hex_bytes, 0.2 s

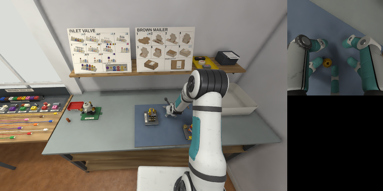R 235 805 627, 5 80 60, 93 19 -33, 57, tips 0 -36 147, 34 -11 147, 21 29 146, -22 30 147, -35 -11 146. Base. Camera 857, 0 71 71, 100 0 0

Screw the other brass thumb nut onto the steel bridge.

80D7FF84376B62F804A44800800800800800800800800800800800800800800800800800800
